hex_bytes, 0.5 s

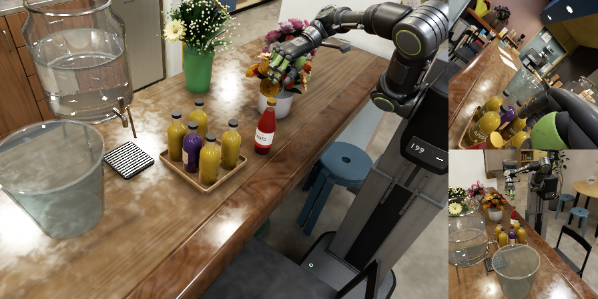R 200 482 837, -28 94 -19, -78 -34 -52, 44, tips 16 20 113, 26 81 114, 7 80 114, -12 46 63, -26 44 58. Camera 744, 5 68 74, 100 -7 0

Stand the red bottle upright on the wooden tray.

85C825AE4AB77E37F878B800800800800800800800800800800800800800800800
